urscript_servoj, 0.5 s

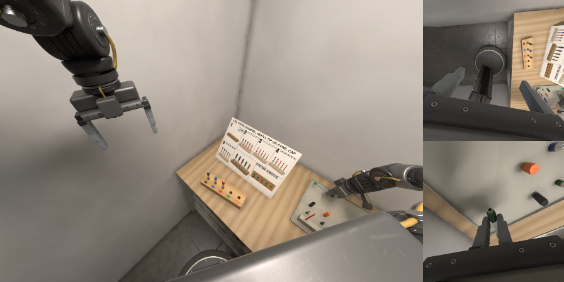R joints 36 87 -93 78 -21 10 -103, 284 -702 69, 22 4 -98, -18 98 0, 15. L joints 138 18 -110 110 -68 46 -163, 430 119 543, -8 -2 -100, 25 -97 0, 110. Torso joints 896. Base. Camera 128 -19 792, 67 -17 -72, -24 -97 0
servoj([0.6267, 1.5106, -1.6252, 1.3686, -0.3584, 0.1735, -1.7948]) # right
rq_move(221) # right
servoj([2.4074, 0.3055, -1.9246, 1.9119, -1.1890, 0.8046, -2.8488]) # left
rq_move(0) # left
set_torso([0.896])
set_base([0.000, 0.000, 0.0000])

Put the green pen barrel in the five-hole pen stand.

servoj([0.7587, 1.4934, -1.4800, 1.6656, -0.8670, -0.1104, -1.1044]) # right
rq_move(234) # right
set_base([0.000, 0.000, -0.0002])
